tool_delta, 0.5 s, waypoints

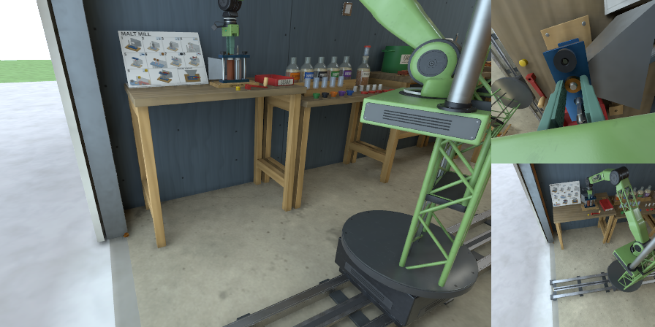R -78 61 1560, 0 100 0, -44 0 90, 25. Base. Camera 1018, 0 40 92, 100 -1 0

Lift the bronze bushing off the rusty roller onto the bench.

R500497462500500500475 B500500500
